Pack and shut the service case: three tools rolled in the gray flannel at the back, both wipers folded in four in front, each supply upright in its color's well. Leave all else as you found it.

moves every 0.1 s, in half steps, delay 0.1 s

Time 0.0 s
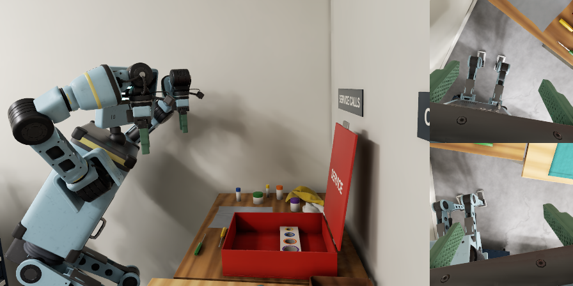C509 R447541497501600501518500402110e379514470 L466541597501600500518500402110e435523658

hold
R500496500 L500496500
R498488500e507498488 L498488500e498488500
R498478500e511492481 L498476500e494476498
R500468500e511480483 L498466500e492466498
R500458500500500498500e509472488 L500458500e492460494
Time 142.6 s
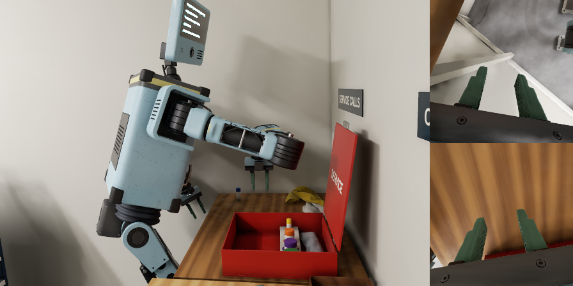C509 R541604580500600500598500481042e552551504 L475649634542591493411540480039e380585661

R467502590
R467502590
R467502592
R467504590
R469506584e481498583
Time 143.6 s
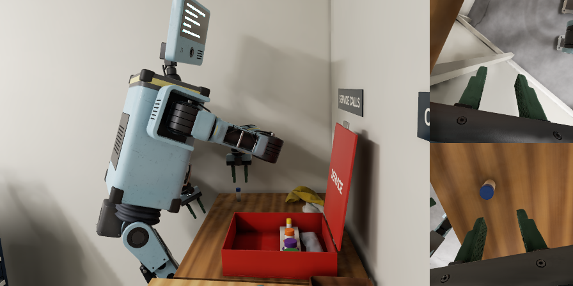C509 R524609623500600500598500481042e544556549 L475649634542591493411540480039e380584661

R489520521
R491512514
R498506508
hold
R500500500
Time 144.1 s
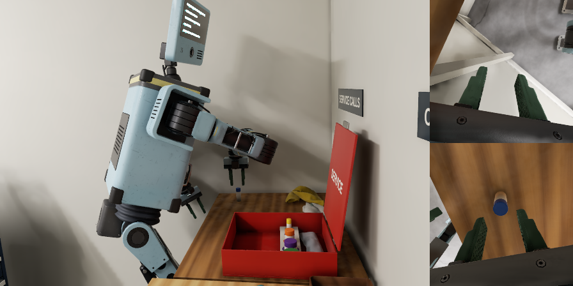C509 R522613629501600500598499481042e541558554 L475648634542591493411540480039e380584661

hold
R500500500500500500497
R502508502
R502516506500500502497
R502524508
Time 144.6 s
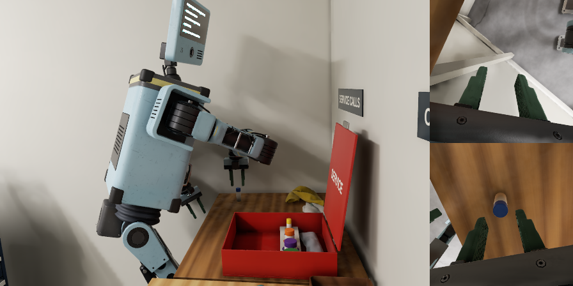C509 R522615629500600500598500481036e541558554 L475648634542591493411540480039e380584661

R502530508
R502532504
R500528502
R500522500
R500516500
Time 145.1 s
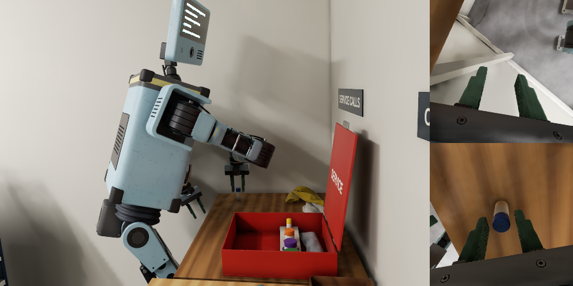C509 R522622630500600500598500481036e539561555 L475648634542591493411540480039e380584661

hold
R500502500
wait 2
R500500500500500500497
hold
R500500500500500500497
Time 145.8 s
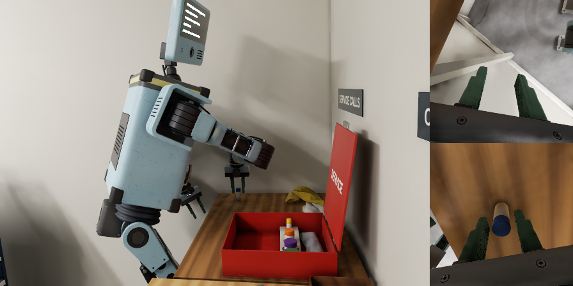C509 R522623630500600500598500481033e538562555 L475648634542591493411540480039e380584661

R500500500500500500497
hold
R500500500500500500497
hold
R500500500500500500497
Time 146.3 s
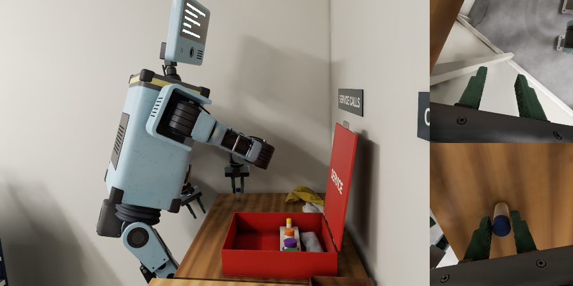C509 R522624630500600500598500481027e538562555 L475648634542591493411540480039e380584661

hold
R500500500500500500497
hold
R500500500500500500497
hold
R500500500500500500497
R500500500500500500497
R500500500500500500497
R500500500500500500497
R500500500500500500497
R500500500500500500497
R500496500500500500497
R500490500500500500497
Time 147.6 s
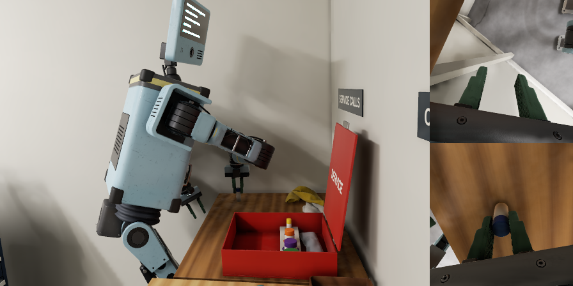C509 R522624630500600500598500481021e538562555 L475648634542591493411540480039e380584661

R502478498500500500497
R502466494500500500497
R509458482500500500497e521478485
R520452469500500500497e528474471
R530448458500500500497e532474460
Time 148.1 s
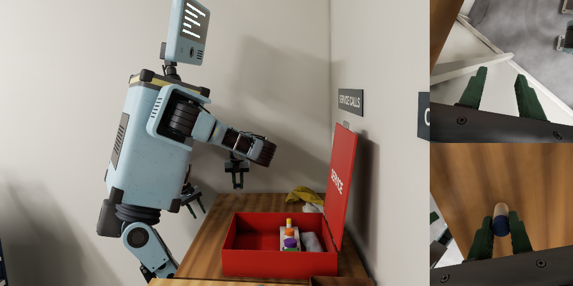C509 R523617629500600500598500481021e541559554 L475649634542591493411540480039e380584661

R539448450500500500497
R541454442498500500497
R542460434498500500497
R538472424500500500497
R539480416500500500497
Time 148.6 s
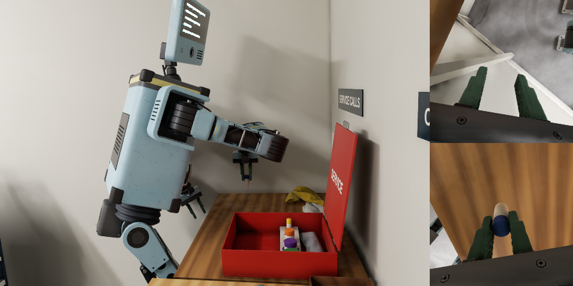C509 R533604615500600500598500481021e549553540 L475648634542590493411540480039e380584661

R537488412
R537490410500500502497
R537492410498500502497e505484404
R537492410498500500500e501480406
R537492410500500500497e495480406
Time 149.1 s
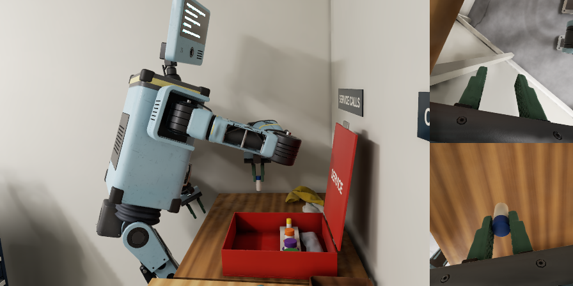C509 R543600591499600500598501481021e553551515 L475648634542590493411540480039e380584661

R535494408500500500497
R537490408
R537492410498500500497
R537492410498500500497
R537492410500500500497
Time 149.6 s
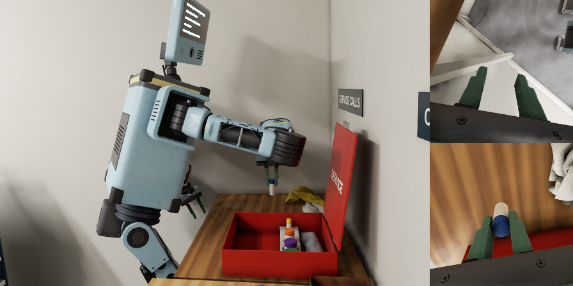C509 R553597566500600501598500481021e549545489 L475648634542590493411540480039e380584661

R529494407500500500497
R519496407498500500497
R507498406
R497500404
R491504405
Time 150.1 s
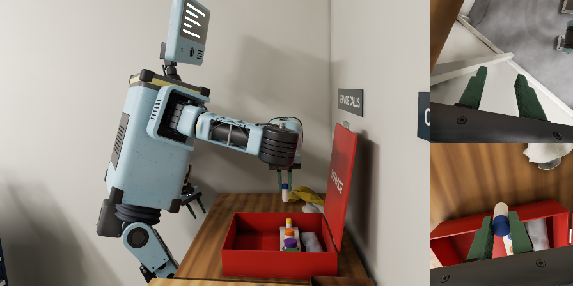C509 R560596541500600500598500481021e538540467 L475648634542591493411540480039e380584661

R487510409
R488520419
R490534435500502502500
R493544454500502502497
R496548470500500500497
